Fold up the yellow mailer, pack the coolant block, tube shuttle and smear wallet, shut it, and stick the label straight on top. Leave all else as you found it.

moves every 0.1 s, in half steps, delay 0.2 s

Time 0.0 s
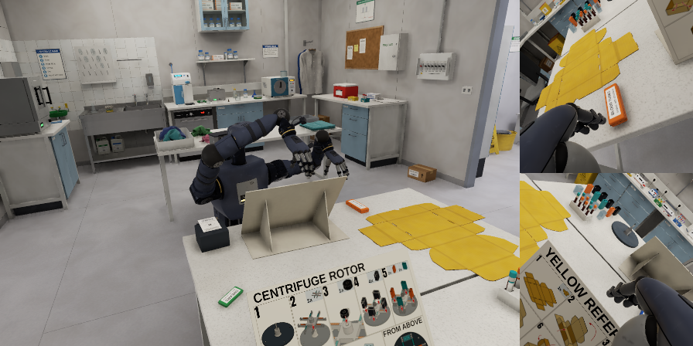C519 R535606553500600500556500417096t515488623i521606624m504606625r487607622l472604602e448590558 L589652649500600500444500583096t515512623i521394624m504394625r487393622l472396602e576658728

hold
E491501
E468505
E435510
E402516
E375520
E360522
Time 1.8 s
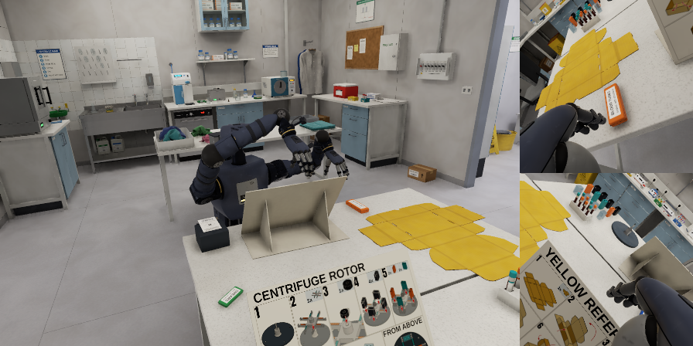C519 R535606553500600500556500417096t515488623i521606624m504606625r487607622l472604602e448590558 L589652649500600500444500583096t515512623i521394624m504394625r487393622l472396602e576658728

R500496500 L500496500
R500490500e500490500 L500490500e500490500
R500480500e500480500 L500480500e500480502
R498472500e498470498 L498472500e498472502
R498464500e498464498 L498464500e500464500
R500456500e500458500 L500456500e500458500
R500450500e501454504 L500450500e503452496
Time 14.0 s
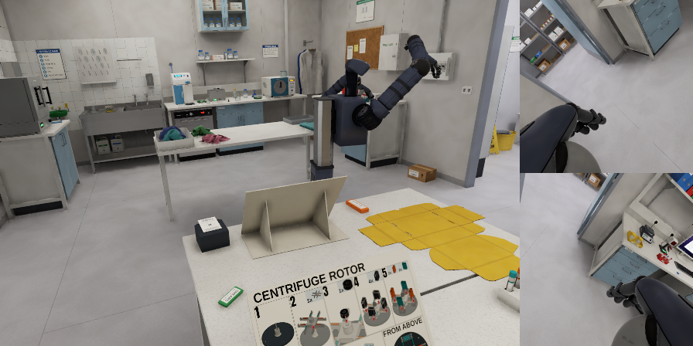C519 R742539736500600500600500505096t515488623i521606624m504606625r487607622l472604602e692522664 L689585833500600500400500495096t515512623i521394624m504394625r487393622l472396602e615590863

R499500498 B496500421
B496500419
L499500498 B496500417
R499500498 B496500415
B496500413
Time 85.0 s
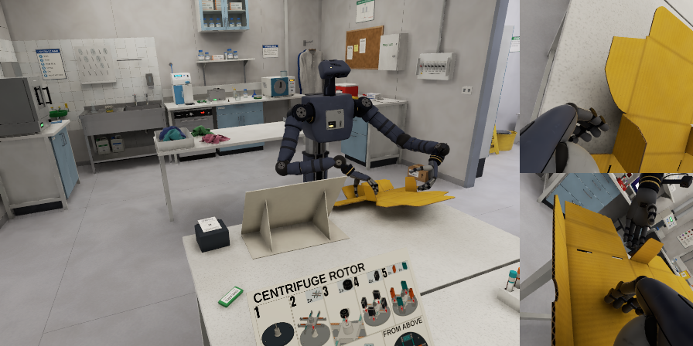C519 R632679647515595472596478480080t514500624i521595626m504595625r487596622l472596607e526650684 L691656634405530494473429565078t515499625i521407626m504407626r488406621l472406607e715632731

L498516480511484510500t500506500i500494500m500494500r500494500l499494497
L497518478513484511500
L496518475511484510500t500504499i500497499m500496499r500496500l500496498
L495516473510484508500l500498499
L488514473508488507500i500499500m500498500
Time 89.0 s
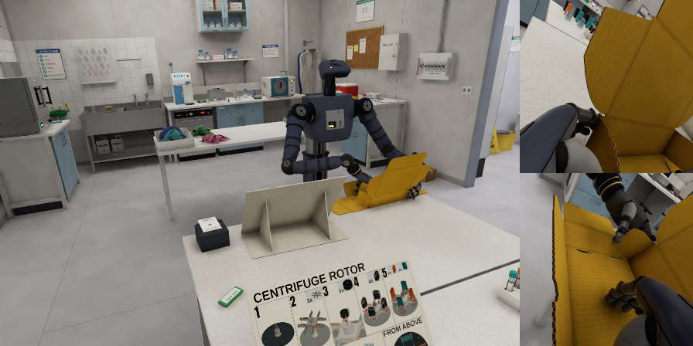C519 R633678645505600505597497476082t514498624i521596626m504595626r488597622l472596607e533645673 L674669635409533473470495595096t515511623i521398625m504396626r488395622l472397603e699652749

L486516504465502484500i501507502
L487516502469500485500i501508502
L488516498473500486500
Rm498504501 L488520498481498489500t497496501i501507501
Rt503499501 L489526496486498491500
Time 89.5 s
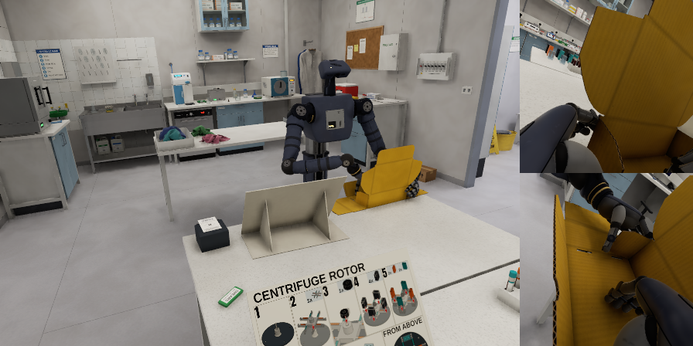C519 R632678645504600505597497476082t514498624i521596626m504596625r488597622l472596607e533645673 L673672637415536462471527592096t517513622i520401626m504396626r488395622l472397603e689657752

Rm499504501 L491532497490498492500t496494502i501506501
Rt503498500 L491536495491500495500t496493502i500507502
L492532497t493493501i500508502
L492526497499500497500t488495501i500507502
Rt504497499 Lt483497500i500507501
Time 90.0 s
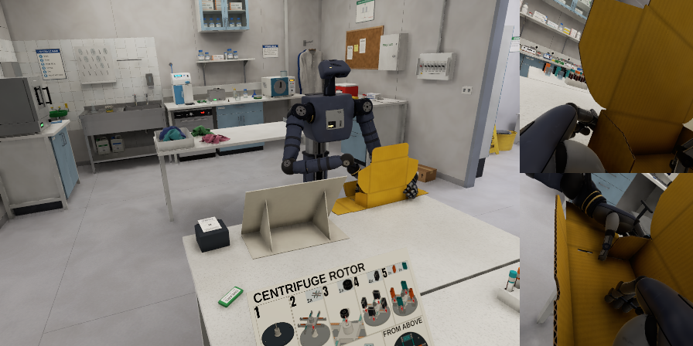C519 R632678645504600505597498476082t514499625i521596626m503596626r488597622l472596607e533644673 L672676636418537457471539587096t526512623i521403626m504396626r488395622l472397603e682660751

Rm500504500 Lt480499499
R494518498t503498500m500502500r500499500 Lt478500498i499506501
R489488496506506502500t501503501m500499500 Lt477500498i499505501
R479448495508510501500t501508501i500497500m500497500r500497500l500499500 Lt475499498
R473422493508520494500t500516501i500493501m501494500r500498500 Lt474499498i500504501
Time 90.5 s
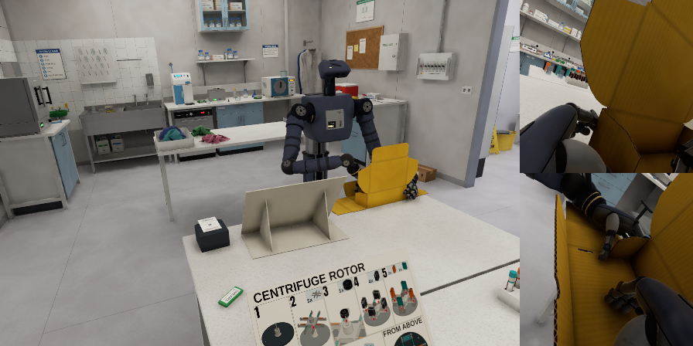C519 R631678645503600506597499475082t516499625i521596626m503597625r488596622l472596607e533644673 L672676636418536457471538588096t526513622i521405627m504396626r488395622l472397603e682660751

R468426495509530493500t500517500i500492501m501495500r500497500l500499501 Lt473497498
R458440494512534491500t499495499i500499499m500498500 Lt473497497i500503500
R448448486512534489500t499497499i500500499m500497500r500497500l499500500 L491524501t473497497i501503500
R442458484513532488500t499490499m500499500 Lt477498497i501502500
R439468485511532487500t500497500i500499500m500498500r500498500l500497501 Lt478498498
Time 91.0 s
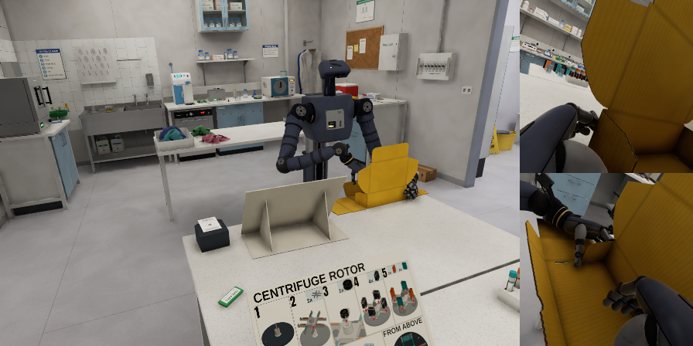C519 R623661645511599512588495454065t515510625i521590626m504591625r488593622l473593608e526642673 L672676636417536457471537588096t524514622i520406627m504396626r488395622l472397603e683660751

R438480483510534489500t500498500i500498500m500498500r500497500 Lt479498499
R436490482510534489500t500502500i500499500r500498500l500497501 Lt480497499
R434502481509532486500t500501500r500497500 Lt481497499
R434510481509532486500t501507500i500497500m500498500r500496500l500497500 Lt479497499
R434518483508534488500t500503500i500496500m500496500 Lt479497499
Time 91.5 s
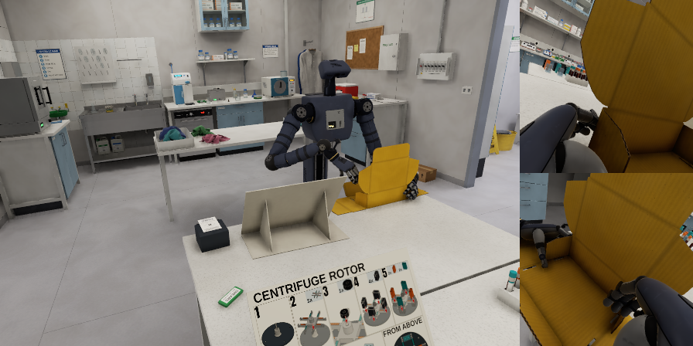C519 R605654640529595515567491426067t515506625i521589626m504588625r488589622l472589609e507639684 L672676636417537458472537588096t527513622i521405627m504396626r488395622l472397603e683659751

R434528481510534489500t500503500i500496500m500495500r500496500l500497500 Lt483497500i500503501
R436536482510532489500t500499500i500501500m500499500 Lt485497500
R436540482511532487500t500506500i500498500m500499500r500496500l500497500e468500567 Lt486497500i500504501
R438544485511534487500t500503500i500496500m500497500 Lt486497500
R439544485510534489500t500504500i500497500m500498500r500497500l500497500 Lt484496501
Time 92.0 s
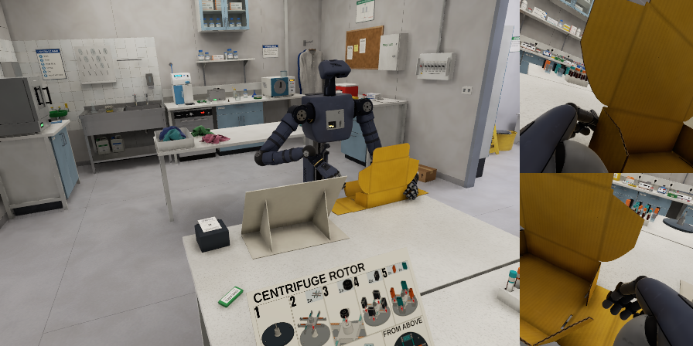C519 R590660636542590512543492410060t515510625i521585626m504584625r488583622l473585609e496637696 L672676636417537458472538588096t528513622i521404627m504396626r488395622l472397603e683659751

R439542485508534488500t500500499 Lt486496501
R441538486508534488500t500502500i500499500m500499500r500497500l500496500 Lt485496501
R442536490508532488500t500508499i500495499m500497499l500497500 Lt486497501
R444534491509532486500t500504500i500496500m500495500r500496500l500496500
R443534493509534486500i500495500m500495500l500498500 Lt485497501i499505501
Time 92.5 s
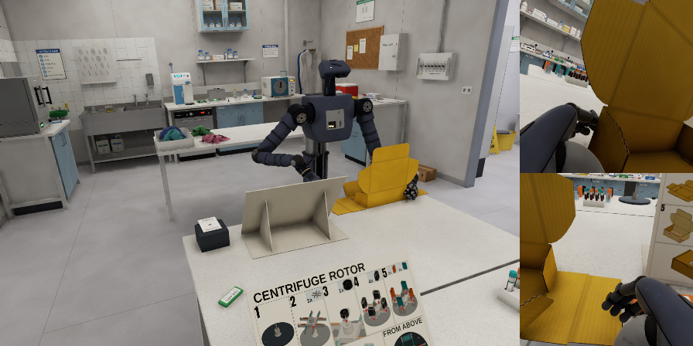C519 R574670632556583505513497401051t515515624i521581626m504582625r488579622l473580609e492639714 L672677636417537457472538588096t529512623i521404627m504396626r488395622l472397603e682660751

R445534494508534488500i501500500m500501500
R463526496505522493500t500506500i500497500m499500500 Lt484497501
R486512497501508496500t500501500i500499500m500499500 Li500504501
Rt500507499i500495500m500496500 Lt483498500
Rt500497500i500499500 Lt482498500
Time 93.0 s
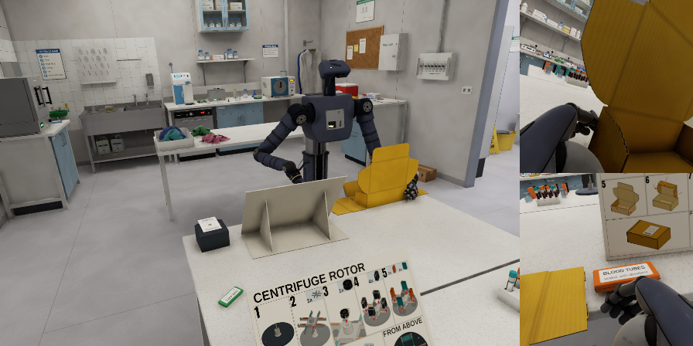C519 R562677631564577494488503401041t515521624i521576625m504578625r488576622l473578609e494642727 L672677636418537457472539588096t529511623i520404627m504396626r488395622l472397603e682660751

Rm500499500 Li501504501
Ri500502500 Lt481497500
Ri500501500 Li501503500
R501500496 Lt480497500
Lt479496500i500502500
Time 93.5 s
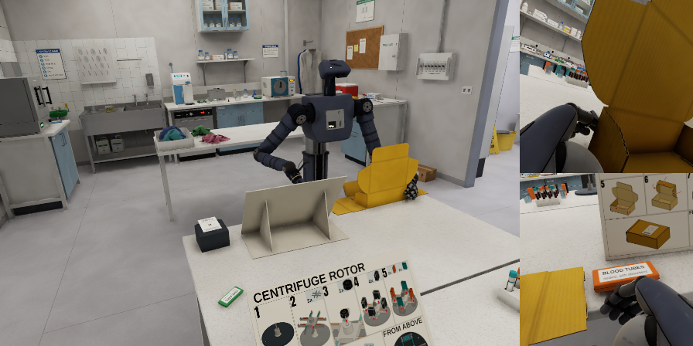C519 R562677631564576494488503401041t515519624i521575625m504575625r488576622l473578609e494642728 L672676636417537457471538588096t528512623i521404627m504396626r488395622l472397603e682660751

Lt479496500i500503501
Lt479494500i500504501
Lt478494500i500504501
Lt478494500i501503501
hold
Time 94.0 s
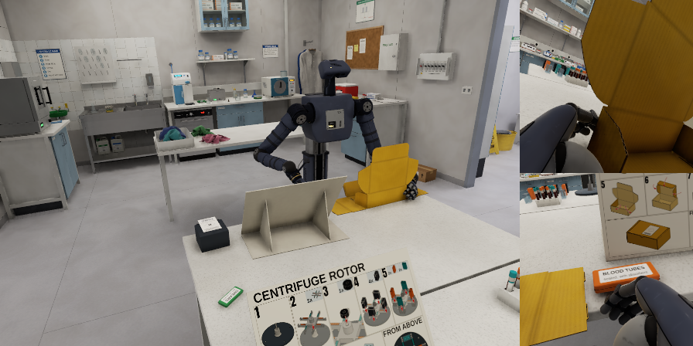C519 R562677631564576494488503401041t515519624i521575625m504575625r488576622l473578609e494642728 L672676636417537457471538588095t527510623i520404627m504396626r488395622l472397603e682660751

Li501504501
hold
Lt478495500
Li501503501
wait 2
Li500504501
Lt477495499i500503500
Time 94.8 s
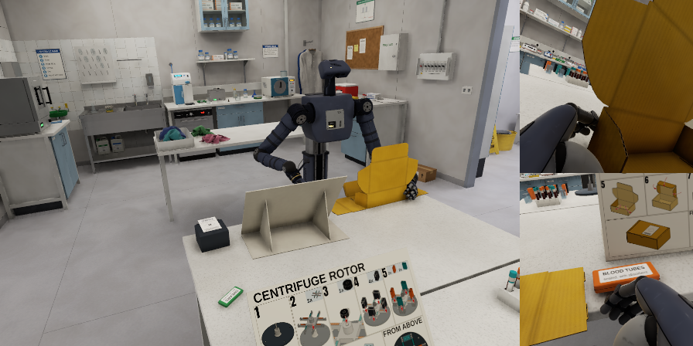C519 R562677631564577494488503401041t515519624i521575625m504575625r488576622l473578609e494642728 L672676636417536457471538588095t527509623i521401626m504396626r488395622l472397603e682660752

hold
Li501501500
hold
Li501502501
hold
Li501504501
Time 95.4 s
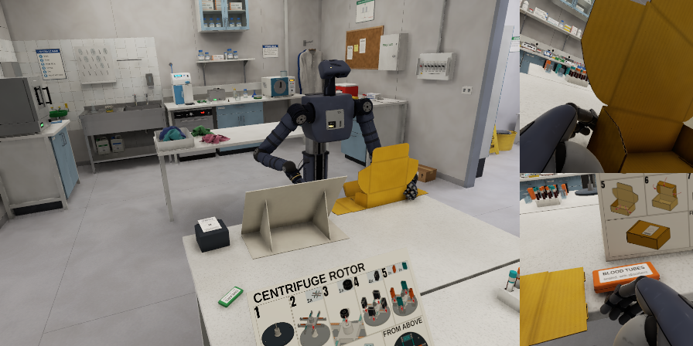C519 R562677631564577494488503401041t515519624i521575625m504575625r488576622l473578609e494642728 L672676636417536457471537588095t526508623i521401626m504396626r488395622l472397603e682660752

Lt478496500
hold
Lt479496500
hold
hold
Lt478497499
Li500503501
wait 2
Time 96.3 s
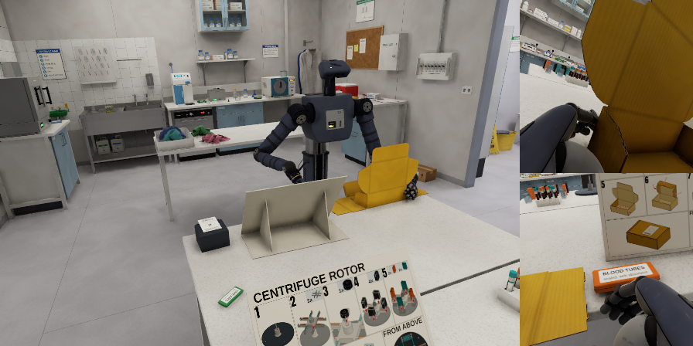C519 R562677631564577494488503401041t515519624i521575625m504575625r488576622l473578609e494642728 L672676636417536457471538588094t527508624i521402626m504396626r488395622l472397603e682660752

hold
Lt477496499
Li501503500
hold
hold
Li501502501
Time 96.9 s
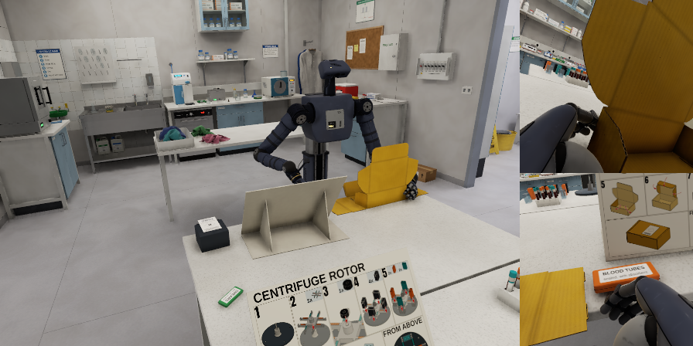C519 R562677631564576494488503401041t515519624i521575625m504575625r488576622l473578609e494642728 L672676636417536457471538588094t526508623i521403626m504396626r488395622l472397603e682660752

hold
Li501503501
hold
Li501504501
R501504498 Li501504501
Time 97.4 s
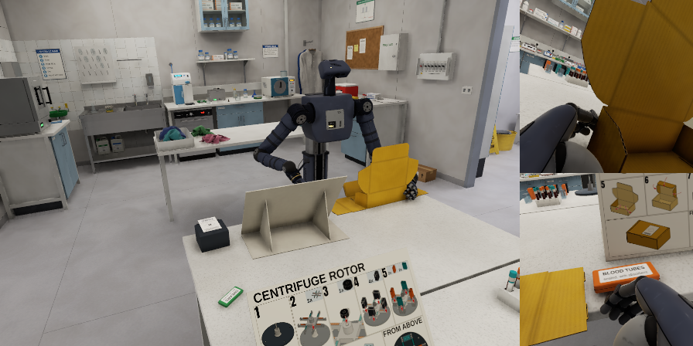C519 R562677631564576494488503401041t515519624i521575625m504575625r488576622l473578609e494642728 L672676636417536457471538588094t527508623i521402626m504396626r488395622l472397603e682660752

R504526499501500498500 Lt476496499
R508554501501502496500
R516556503502502494500
R523542506
R537524511
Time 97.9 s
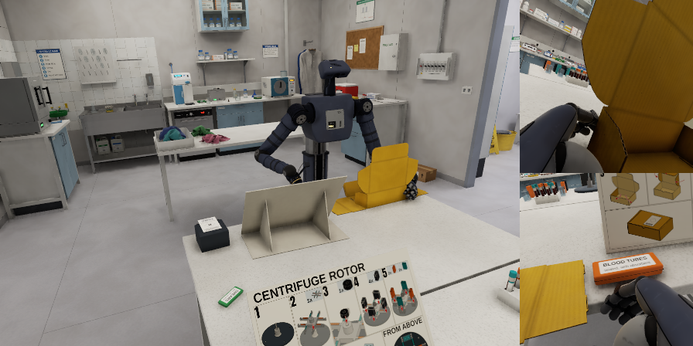C519 R564685632566575495487504401041t515519624i521575625m504575625r488576622l473578609e497644729 L672676636417536457471538588094t526508623i521402626m504396626r488395622l472397603e682660752

R552514516500500500500
R548488515 Li500503500
R537462511 Lt476496499
R531452509501500503500
R533456509502498505500
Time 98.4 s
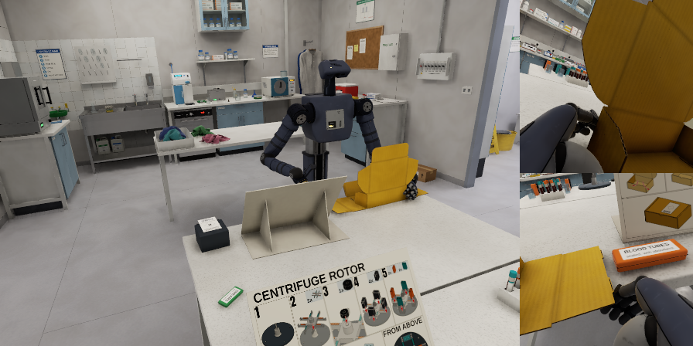C519 R574684635566575494487504401041t515519624i521575625m504575625r488576622l473578609e505650732 L672676636417536457471538588093t526508623i521404626m504396626r488395622l472397603e682660752

R535464508500498506500 Lt476496499i501503501
R535470510497500508500t500497500i501502500m500502500r500503500l500502500
R531478513495502507500 Lt475496499i501505501
R529486514492504506500t500497500i500503500m500502500l500502500 Li501506502
R524492515489504507500t500496500i500504500m500504500r500503500l500504500 Li501507502
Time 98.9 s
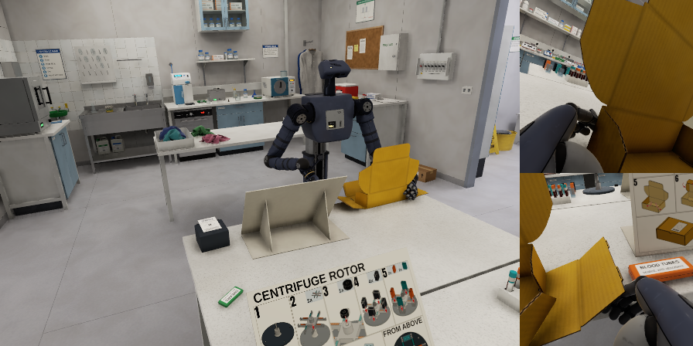C519 R581675638563578493486502401044t515518624i521577625m504576625r488577622l473579609e510653732 L672676636417536457471537588094t526508623i520403626m504396626r488395622l472397603e682660751

R522494516489504507500t500498500m500503500l500503500
R520498515488504504500t500495500i500506500m500505500r500505500l500505500
R518498515486504504500t500497500i500504500m500502500r500502500l500502500 Lt475494499i501508501
R518500515487506506500t500494500i500507500m500505500r500505500l500503501e529502538
R520498515485506507500t500497500i500504500m500503500r500502500l500502500e528502535
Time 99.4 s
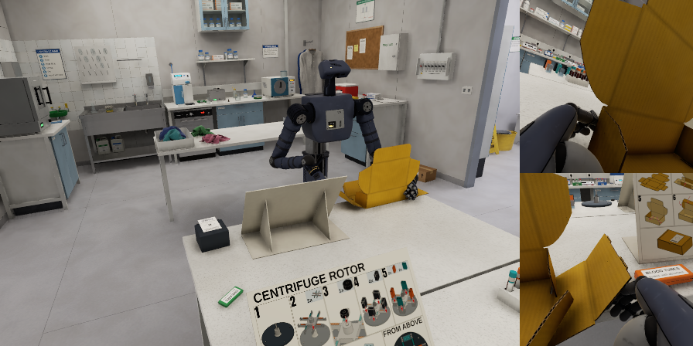C519 R587673642559579481482490402056t515512624i521585625m504582625r488583622l473585609e520656741 L672676636417536457471537588095t526510623i520402626m504396626r488395622l472397603e682660751

R524498515485506507500t500495500i500506499m500505500r500505500l500504499e529502533
R529498514485508507500t500498500i500503500m500503500r500503500l500502499e531502532 Li501505502
R538494511487516506500i501501500e558504535
R545492510490524505500i501498500e587508537 Lt476496499i501505501
R549488500497518503500i501497500e570514505 Lt477495499i501506501
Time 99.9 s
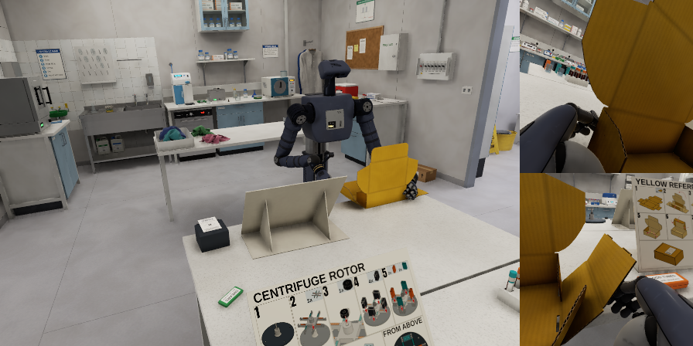C519 R592672646552579468476477406067t515507624i521592625m504587625r488588622l474586610e526657749 L672676636417536457471537588094t525508624i521403627m504396626r488395622l472397603e682660751

R545486486506506500500t500501500i500497500m500498500r500498500l499502499e533520459 Li501505501
R536484470510498501500t500504500i500497501m500499500e503524418 Lt478495499i501504501
R531484460509490505500t501510500i500494501m500498500r500495500l499499499e487522398 Li502503500
R526482467500486511500t502516500i500492501m500497500l499499499e472512405 Lt479495499i502501500
R519480481491484514500t503512500i500494500l499501499e458500426 Li502501500
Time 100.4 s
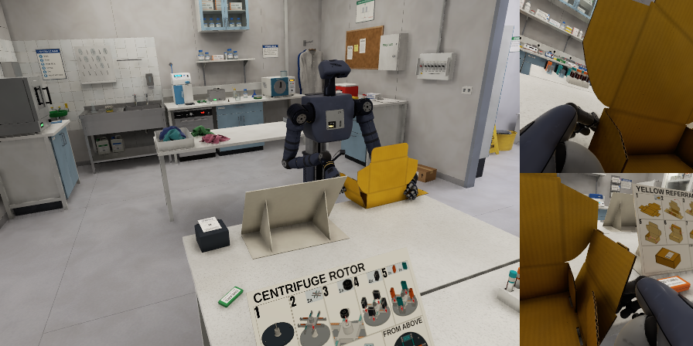C519 R604668642548581465470478407062t512509624i521587626m504586625r488585622l474584611e538662739 L672676636418536456470538588095t526508623i521402626m504396626r488395622l472397603e682660752

R513476494481484517500i500496500m500496500r500496500l499499498e461496455 Li501500500
R510474497474484519500t503504499i501497499m500496500r500494500l499498498 Li501499500
R511478498472486520500r500494500l499497498 Lt480498500i501499500
R516482497472490520500t502502500i501499500 Li501499500
R527490501485498520500t502500500l500499500e518504485 Lt481500499
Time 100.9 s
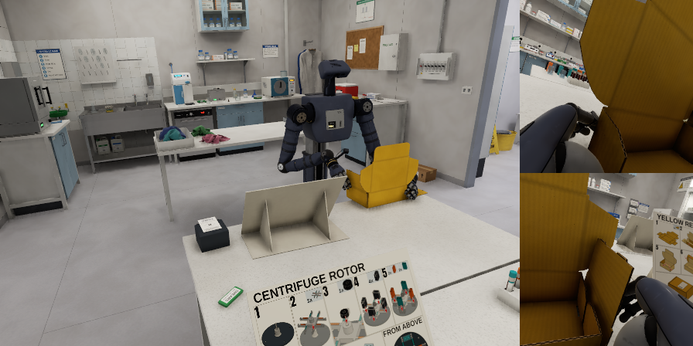C519 R607663640541582459485461409048t513517624i520580625m504581625r488578622l473579610e531662729 L672676636418536456470538587092t525505624i521399626m504396626r488395622l472397603e682660752

R542496508499506521500t502499500i500501500e546510465 Lt482501499i501501500
R550502509514512522500e572514453 Li501501500
R554512508522514522500t501499500i502499500e584512449
R546518508522514522500e574504445
R532522505520512522500m501499500e554498449
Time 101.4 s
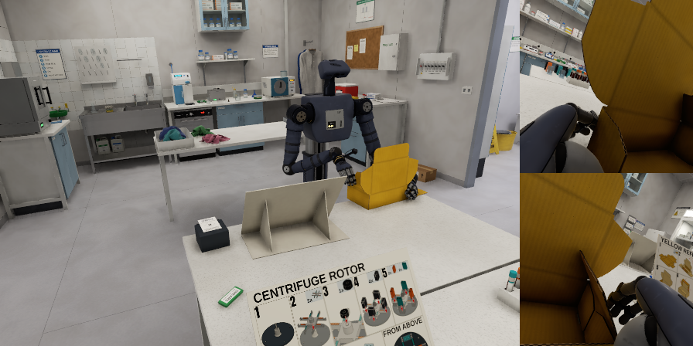C519 R614661642523586454490455411052t514515624i518585625m504580625r488576622l473578609e539663723 L672676636418536456470538587092t525504625i521396625m504396626r488395622l472397603e682660752

R517522500518508521500e539496461 Li502501501
R510524497515506518500r500499500e533498478
R506524496512504513500i500498500r500499500
R499522496511502510500 Lt481502498
R498520495r500499500
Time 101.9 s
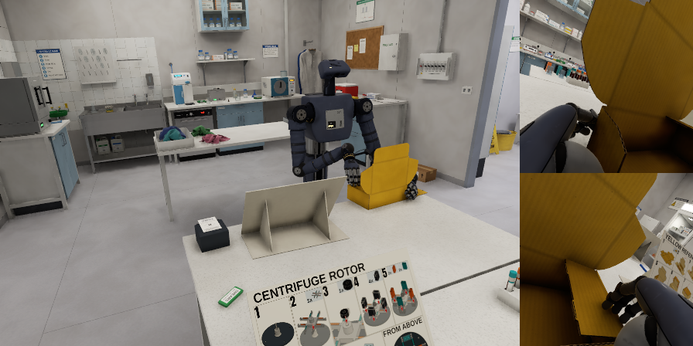C519 R618662643501593462487463408055t514514624i521582625m503586625r487578622l473578609e554663712 L672677636418536456471539587091t525502625i521396625m504396626r488395622l472397603e682660752

hold
hold
hold
R497520497506500500500
hold
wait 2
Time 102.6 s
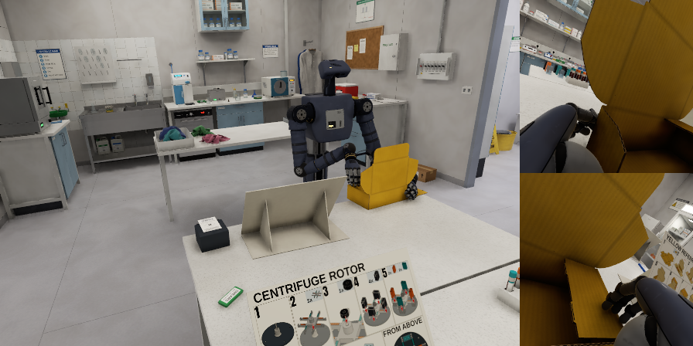C519 R617662643499593463488463408055t514514624i521582625m504586625r488578622l473578609e555663712 L672677636418536456471539588091t525502624i521396625m504396626r488395622l472397603e682660751

Lt480502499i502502500
hold
Li501503501
Lt480502498i501504501
Li500506502
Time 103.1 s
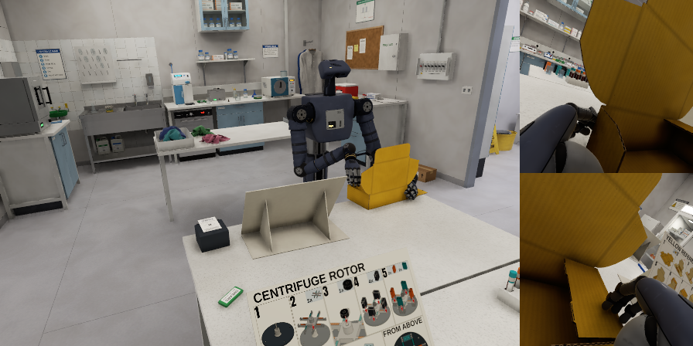C519 R617662643499593463488463408055t514514624i521582625m504586625r488578622l473578609e555663712 L672676636418536457471538588091t525502625i522397624m504396626r488395622l472397603e682660751

Li500507502
Li500507502
Li500507502
Lt479501499i500508502
hold
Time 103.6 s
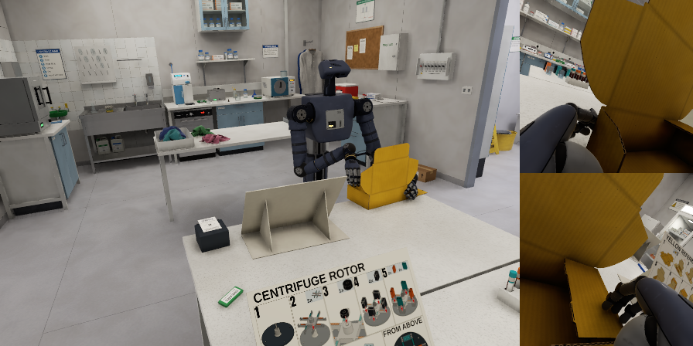C519 R617662643498593463488463408055t515514624i521582625m504586625r488578622l473578609e555663712 L672676636418536456471539587090t525503624i521400626m504396626r488395622l472397603e682660751

Li500508502
Lt479501498
Lt478501498i500509502
hold
Lt478500498
hold
hold
Lt478500498
hold
Li500509502
Lt477500498
Li501509502
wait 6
Lt476499498
hold
hold
hold
hold
hold
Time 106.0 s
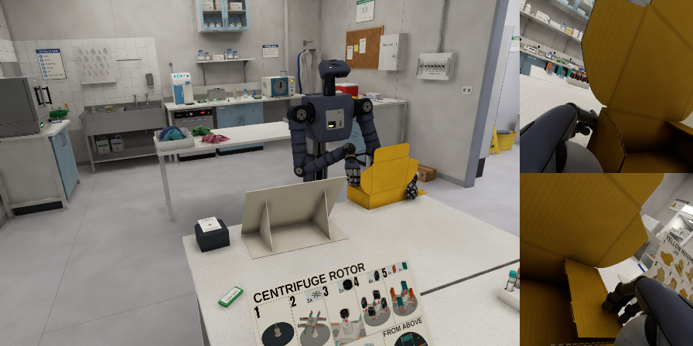C519 R617663643498593463488463408055t515514624i521582625m504586625r488578622l473578609e555663712 L672676636418536456470538587091t523504624i521401626m504396626r488395622l472397603e681660752

hold
Lt475499497
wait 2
R494514492511484500500e472498484
R489508488515470499500t500499500i500501500m500496500r500502500l500503500e441490452 Lt476499498
R486506485517464500500t500494501i500505500m500502501r500509500l500507500e428484439 Lt477499498
R486504487517462500500t500495500i500504500m501503501r500508500l500507500e434482452 Lt478499498
R486506487516462502500t501490500i500508500m501510502r500511500l500511498 Lt479500498
R485504488515462501500t501496500i500503500m501507502r500504500l500506499
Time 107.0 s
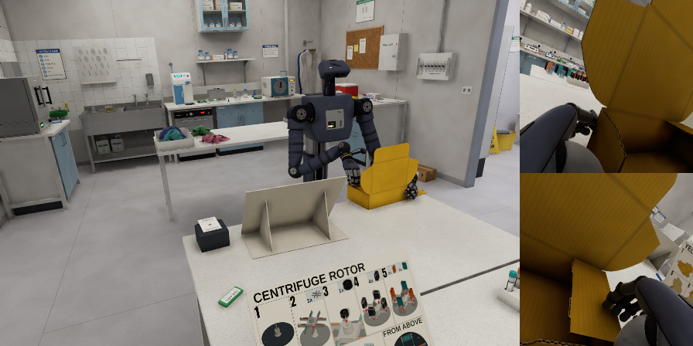C519 R615662641506596471511471405060t514509625i521585625m504583624r488585622l473584609e542661701 L672676636418536456470538587090t523504625i521401626m504396626r488395622l472397603e682660752

R486504491514462503500t500493500i500506500m500512501r500506500l500507498
R486504491514464503500t500497500i500503500m500509501l500502500
R484504490514462503500t500496500i500505500m500510500r500505500l500504499
R484504490511462504500t500497500i500504500m500507500r500504500l500503499
R485504488509462503500
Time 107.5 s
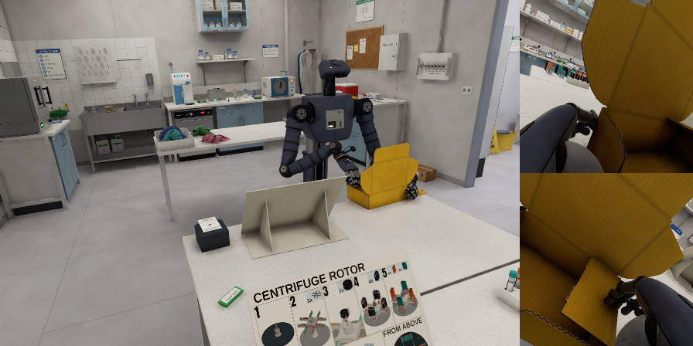C519 R612661640511598484543481412079t515501624i521593625m504597625r488593622l473594607e529656694 L672676636418536456470538587090t524504625i521401626m504396626r488395622l472397603e682660752

R488504487509462503500i500502500
R488506487505462504500m500500501
R488506485503462503500m500498501
R489506483501462503500m500497501
R491508484500462500500i500499500m500497501
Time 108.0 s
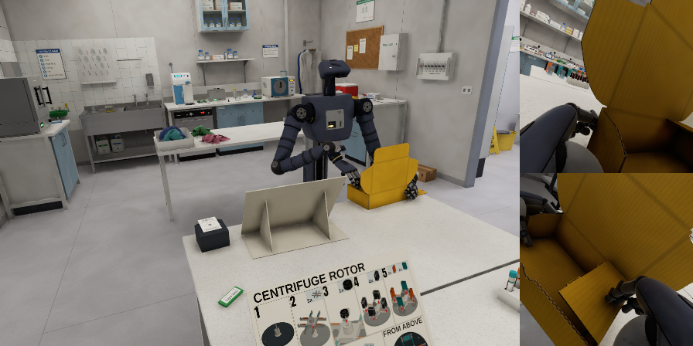C519 R609661638512599491568485429085t515499624i521596625m504601625r488596622l473596606e520649688 L672676636418536456470538587091t524504625i521402626m504396626r488395622l472397603e682660752

R491508484500462500500m500497500 Li501508502
R491508482500462500500m501497500 Li501508501
R493510483500462500500m501497500
R495510483500462500500 Lt478499498i500507501
R495510483499462497500m501498501 Li500506502
